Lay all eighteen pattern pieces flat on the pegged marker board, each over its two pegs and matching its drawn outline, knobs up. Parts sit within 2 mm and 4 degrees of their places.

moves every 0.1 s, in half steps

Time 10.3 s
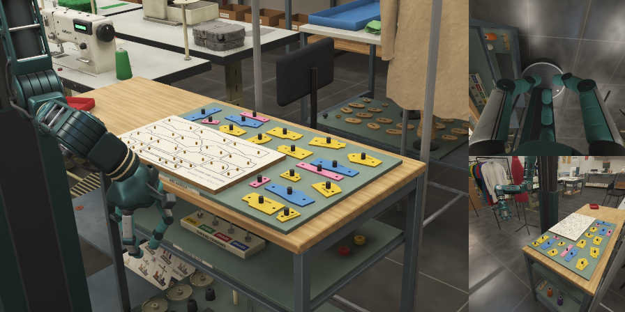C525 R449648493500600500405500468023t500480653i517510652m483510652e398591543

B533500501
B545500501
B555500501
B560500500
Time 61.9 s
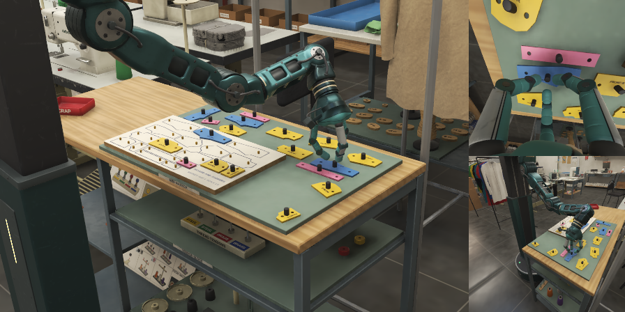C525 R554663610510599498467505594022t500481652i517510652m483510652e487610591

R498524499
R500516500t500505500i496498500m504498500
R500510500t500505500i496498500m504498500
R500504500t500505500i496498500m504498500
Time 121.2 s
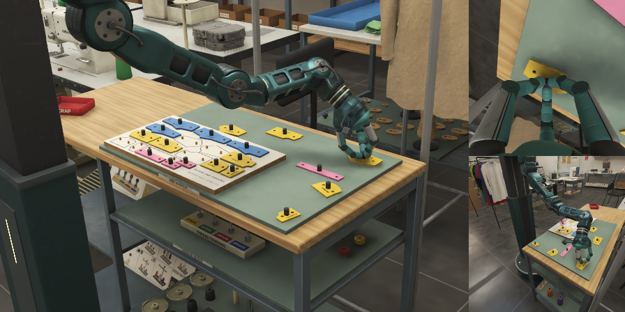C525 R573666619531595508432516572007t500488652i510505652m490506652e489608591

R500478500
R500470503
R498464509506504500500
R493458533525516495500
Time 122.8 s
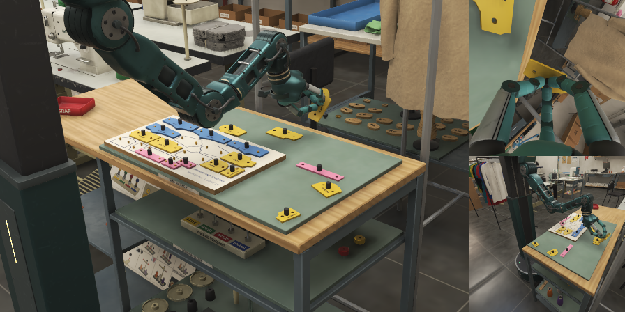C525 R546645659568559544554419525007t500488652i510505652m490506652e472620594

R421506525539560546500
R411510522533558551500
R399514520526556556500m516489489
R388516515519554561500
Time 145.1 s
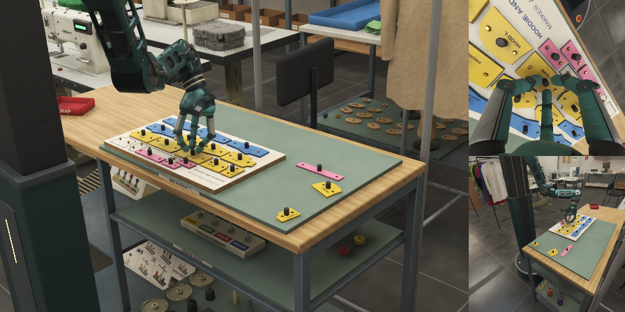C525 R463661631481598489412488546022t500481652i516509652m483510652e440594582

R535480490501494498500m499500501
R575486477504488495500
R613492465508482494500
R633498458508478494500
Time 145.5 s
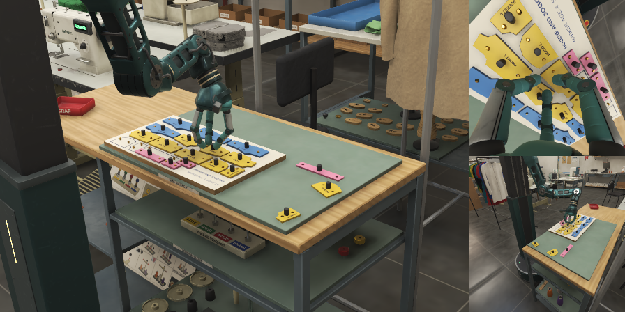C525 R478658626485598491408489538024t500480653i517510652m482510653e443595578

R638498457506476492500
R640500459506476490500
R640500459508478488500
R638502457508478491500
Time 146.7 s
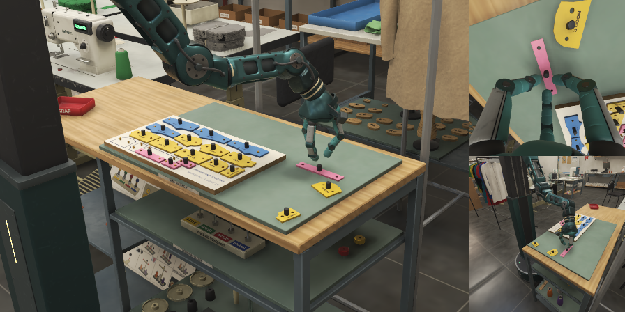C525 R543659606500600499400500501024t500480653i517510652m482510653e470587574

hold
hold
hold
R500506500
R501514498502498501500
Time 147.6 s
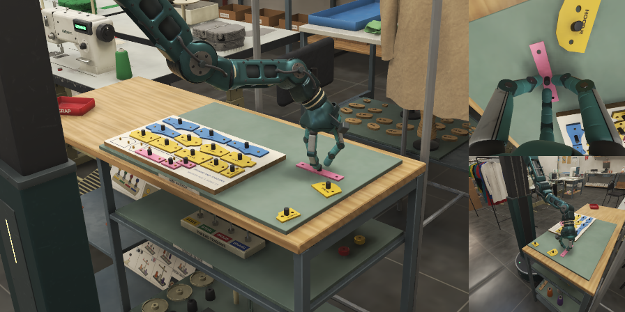C525 R544665606500600500400500500017t500484653i515509652m485508653e472586575

R500518500t500505500i496498500m505497500
R500510500t500505500i496498500m505497500
Rt500505500i496498500m505497500
Rt500501500i496497500m501499499
Rt500504498i495497498m506497497
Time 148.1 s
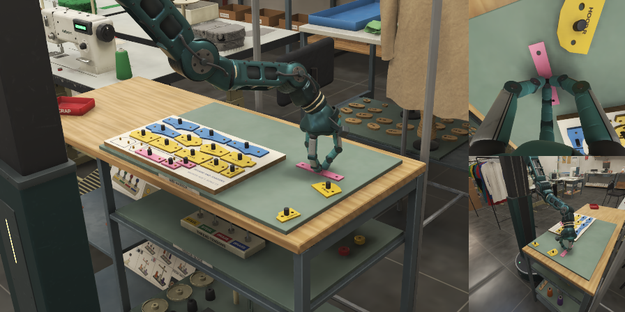C525 R544667606500600500400500500009t500488653i511506653m489507653e473585576

Rt500509495i489494493m513493492
Rt500511494i488493492m515492491
hold
R500496500m513492492
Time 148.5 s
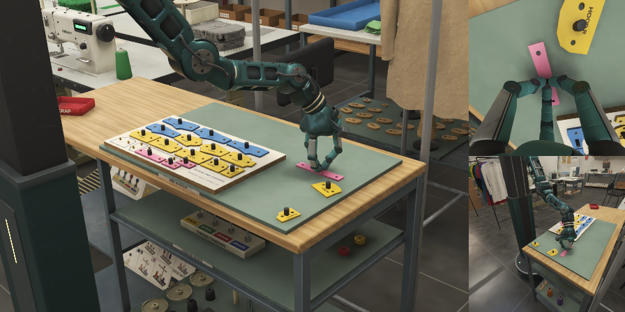C525 R544667606500600500400500500007t500489652i510506652m490506653e473585576

R500492500
R500484500t500509495
R500476500
R497472500
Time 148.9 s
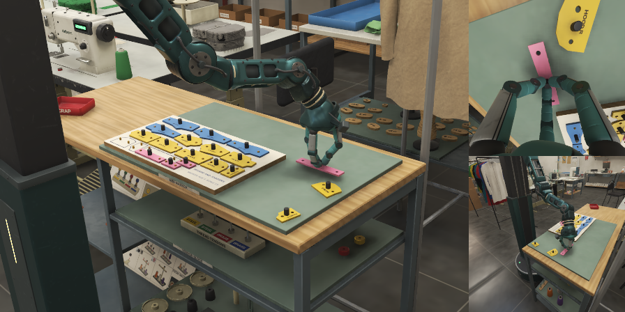C525 R544663606500600500400500500007t500489652i510506652m490506653e471586575

R493472502
R468470510
R427466522
R391474533t500510495i488493492m514492492
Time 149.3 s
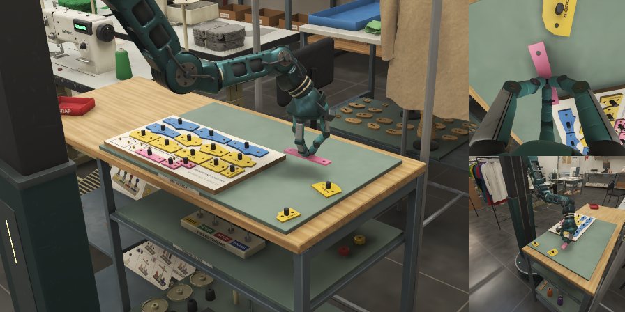C525 R533657609500600500400500500007t500489652i510506652m490506653e463591573

R371486538t500511494i486492491m516491490
R363496541t500513493i484491490m517490489
R363502541i484491489m518489488
R366502541
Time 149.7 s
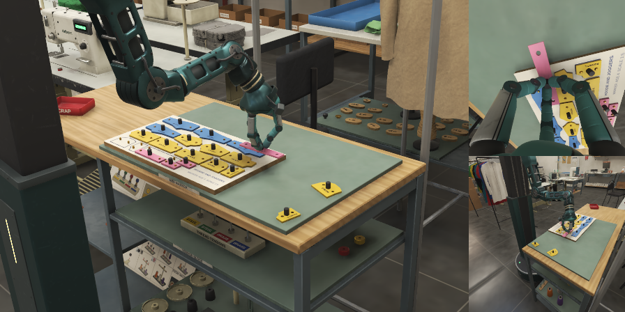C525 R504656618501600500400501500006t500489652i510506652m490506652e445597568

R364502540
R363502541
R363502541
R364502542
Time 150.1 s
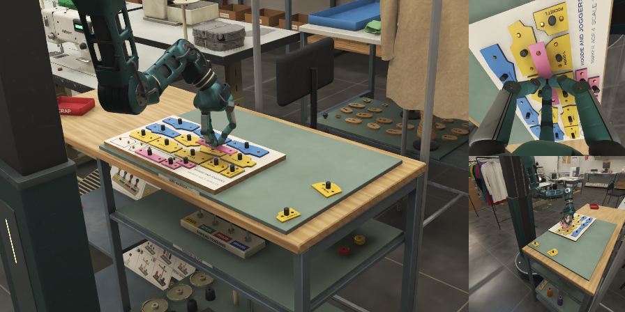C525 R475656626501600500400501500006t500489652i510506651m490506652e436599564

R364502542
R371502540
R384504538
R406508531
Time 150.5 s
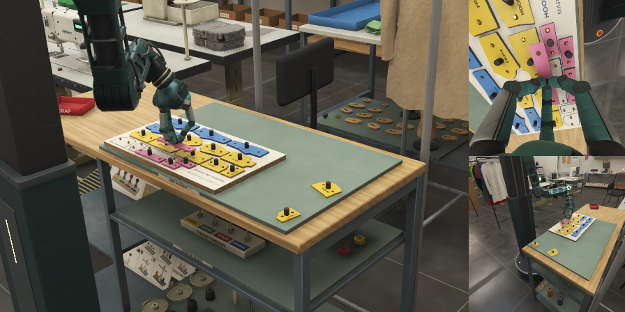C525 R449656634501600500400501500006t500489652i510506651m490506652e431599568

R429510521
R456510515
R477508509t500511494i487492492m515490491
Rt500509496i489494494m512492493
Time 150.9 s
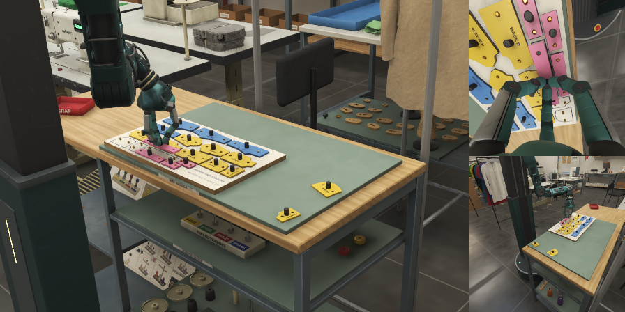C525 R441658637500600500400500500006t500489652i510506652m490506652e429598571

Rm512492493
R500500500m513492493
Rm513492492
hold
hold
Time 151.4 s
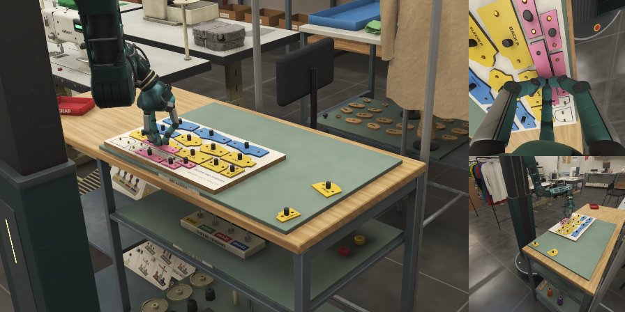C525 R441658637500600500400500500007t500489652i510506652m490506653e429598571

hold
hold
R500504500501500498500
R501510498504500498500
R501514498
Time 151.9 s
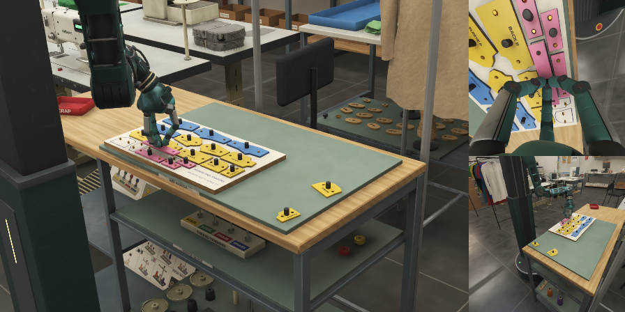C525 R441660637500600502400500500007t500489652i510506652m490506653e429598571

R501516498
R500516500501500498500
R500514500t500507496i492495495m509494494
R500512500t500502499i497498499m503498499
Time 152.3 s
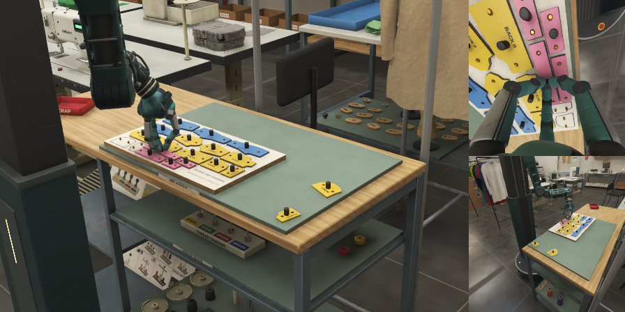C525 R441663637501600502400501500007t500489652i511506652m490506653e429598570

R500510500t500499500i501500500m499500500
Rt500499500
Rt500498500i501501500m499501500
Rt500498500i502501500m498501500
Rt500497500i503502500m497502500
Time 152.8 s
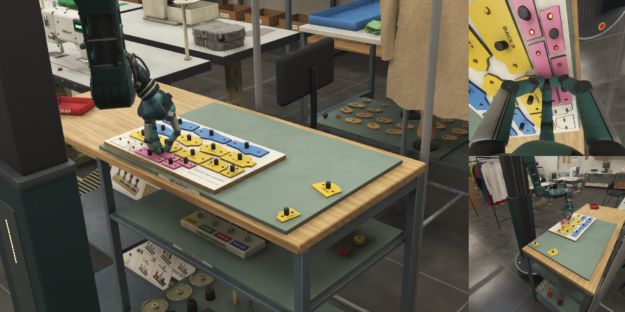C525 R441664637501600502400501500013t500486653i513507652m487507653e429598570

Rt500497500
Ri501501500
R500496500
R500490500t500498500i502501500m498501499
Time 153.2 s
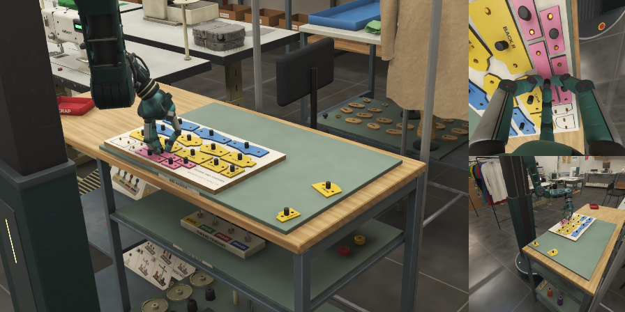C525 R441663637501600502400501500018t500483653i515509652m485509653e429598570

R500482500t500497500i503502500m497502499
R501478498t500497500
R510480488499502502500
R526482472499504502500
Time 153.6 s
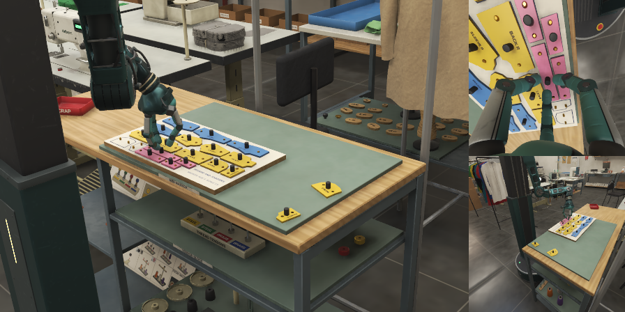C525 R442659635501600502400500501024t500480653i518510652m482510652e429598569

R556488443497508503500
R582494415495512503500
R595498400493512505500
R599498395493512505500
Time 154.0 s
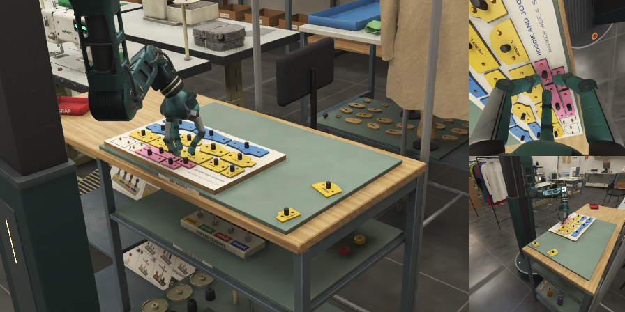C525 R460658617497600499400497509024t500480653i518510652m482510652e431600556

R599498395493514505500
R598500397495514503500
R599500398493514502500
R599500398492514504500
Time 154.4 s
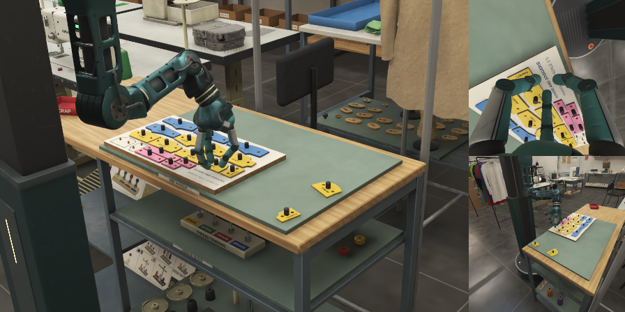C525 R481657594493600495402494520024t500480653i518510652m482510652e428600548

R601500397492514504500
R602500395493512502500
R601500397493512502500
R599500398492514504500
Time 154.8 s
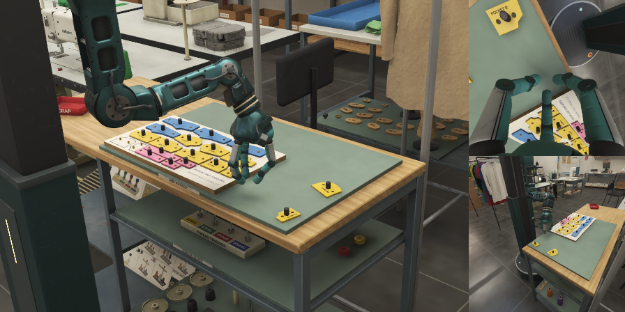C525 R501657572488599492405491530024t500480653i518510652m482510652e431600552

R593500406492512504500
R583502418493510502500
R563506438494508500500
R545508457496506499500
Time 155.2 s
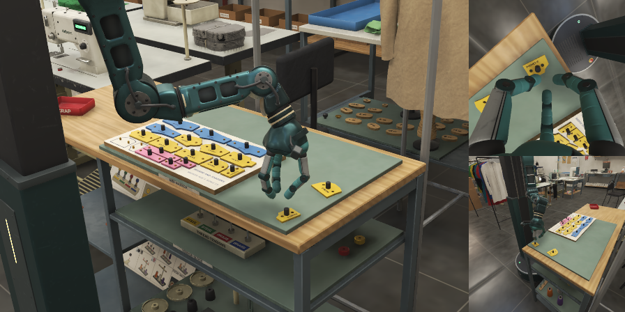C525 R516658556485598489408490537024t500480653i518510652m482510652e443599555

R526506475
R512502489
R504500498
hold
hold
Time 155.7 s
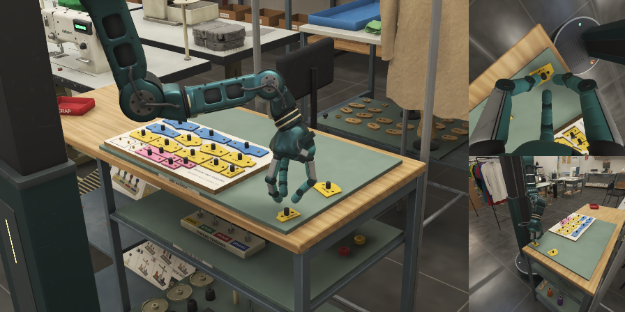C525 R519659553485598488408491538024t500480653i518510652m482510652e446599555

hold
R500508500499500502500
R501514498
R501520498
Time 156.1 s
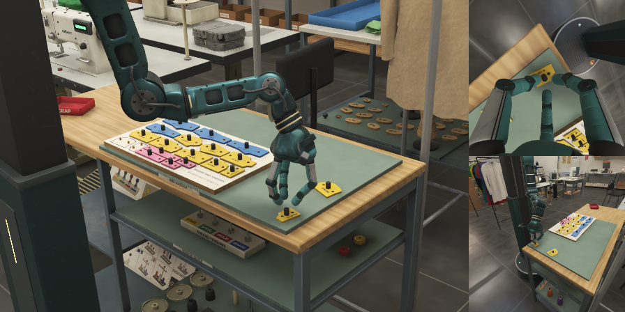C525 R519661553485598488408490538024t500480653i518510652m482510652e447598555

R501526498t500503500i498499500m502499500
R500528500t500505500i496498500m504498500
R500524500500502500500t500505500
R500518500t500505500i496498500m504498500
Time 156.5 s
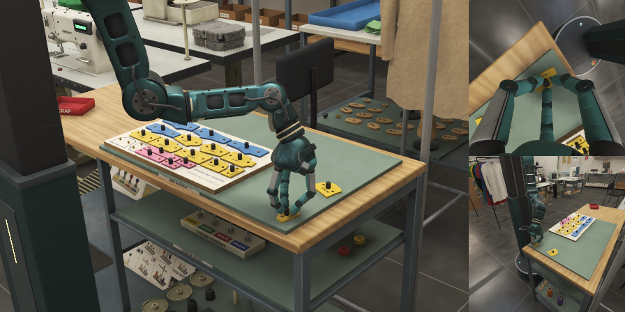C525 R519666553484598488408490538016t500485653i514508652m485508652e448598555

R500510500t500505500i496498500m504498500
R500504500t500505500i496498500m504498500
Ri496498500m504498500
Rt500501499i498499499m501499499
Rt500506496i492495495m508496495
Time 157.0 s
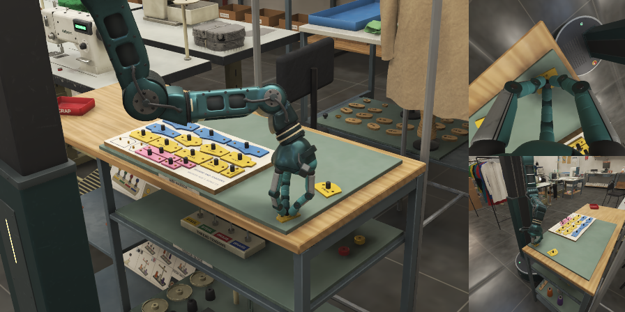C525 R519667553485598488408491539009t500488653i512507653m488507653e448598555

Rt500512493i486492491m514492491
R500496500t500514492i483490489m517490489
R500488500
R500480500t500513493i484491490
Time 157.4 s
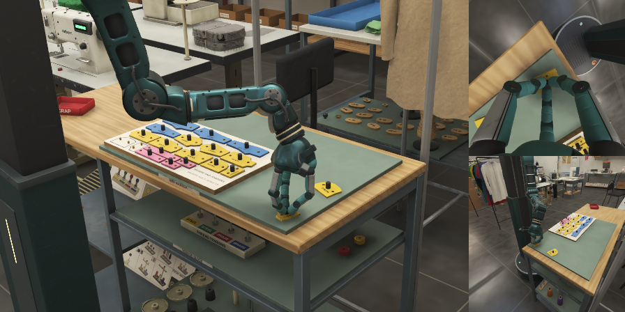C525 R519666553485598488408490539006t500490652i510506652m489506651e448598555

R499474502
R495468506
R484464515500498500500
R454466545500496500500
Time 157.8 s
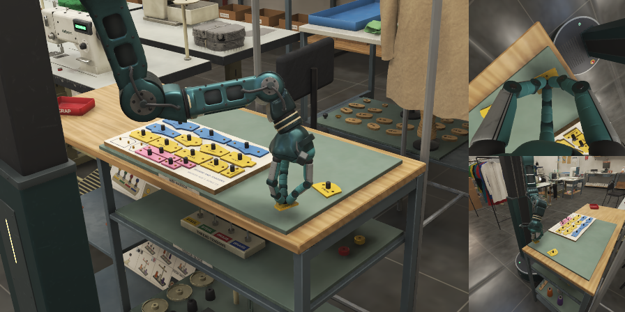C525 R518660554485598488408491538006t500490652i510506652m489506651e446599555

R425470576500496500500
R406482593502496501500
R400494599502494501500
R400500599501494498500
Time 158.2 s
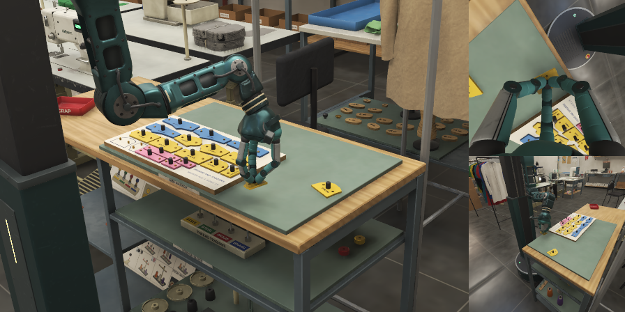C525 R500655573486598487407491534006t500490652i510506652m489506651e434600554

R402502600503494500500
R401502602502494501500
R399502601502496501500
R401500602502496501500
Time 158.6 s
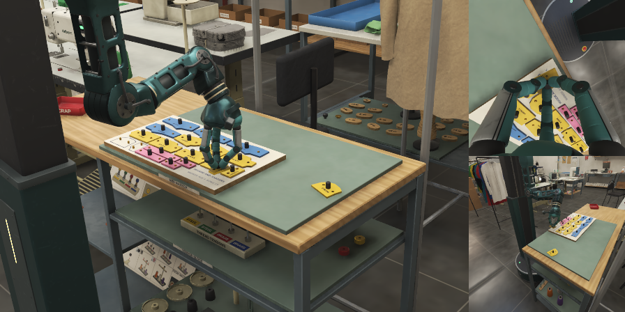C525 R478655594488598487405492530006t500490652i510506652m489506651e431600553

R399502603502494501500
R399500603502494501500
R401500602503496503500
R401500602503496503500
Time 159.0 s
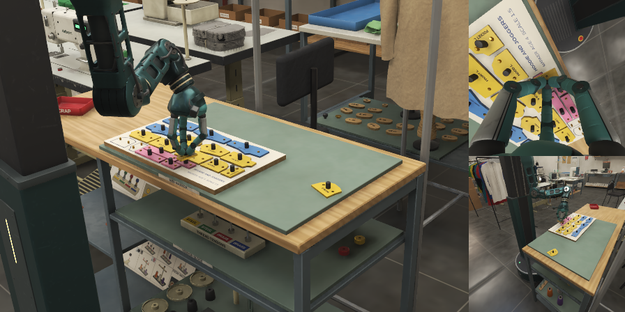C525 R457656616489599487404492526006t500490652i510506652m489506651e433599563

R399502603502494501500
R399500603502494501500
R401500602502494501500
R410502591
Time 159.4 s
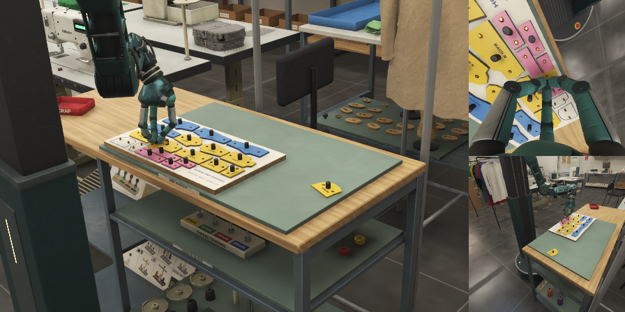C525 R436656637490599487403493522006t500490652i510506652m489506651e429594583

R423506579502496501500
R444508557
R465508536503498500500
R482506519
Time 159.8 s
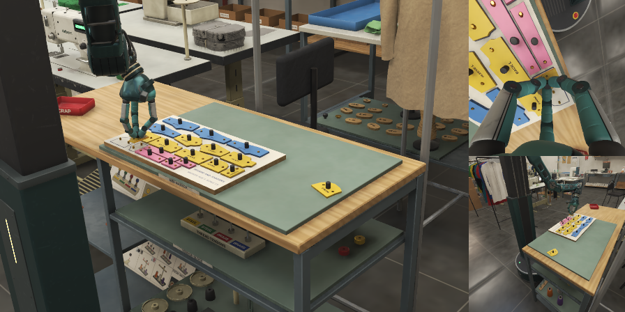C525 R423658650490599488402493520006t500490652i510506652m489506651e423587597

R492502509
hold
hold
hold
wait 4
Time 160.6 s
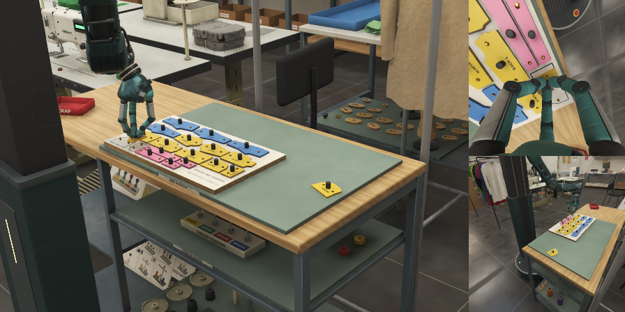C525 R422658652490599488402493519006t500490652i510506652m489506651e422586598

R501506498t500512494m516489490
R503512497499498502500m516489490
R503516497m516489490
R501516498500500500500m516489489
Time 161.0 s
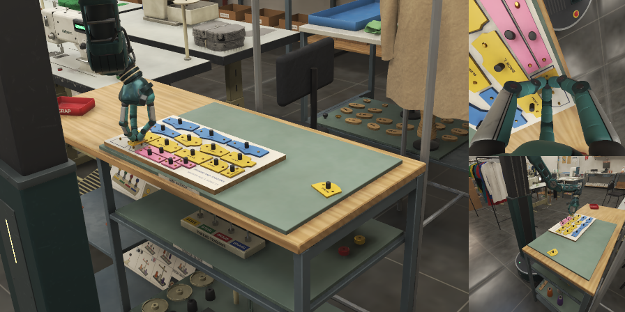C525 R422661651490599488402492519006t500490652i510506652m489506652e422586599

R500516500m516489489
R498516499t500510495i488493493m512492492
R500514500t500503499i496498498m504497498
R500510500t500499500i501500500m499500500
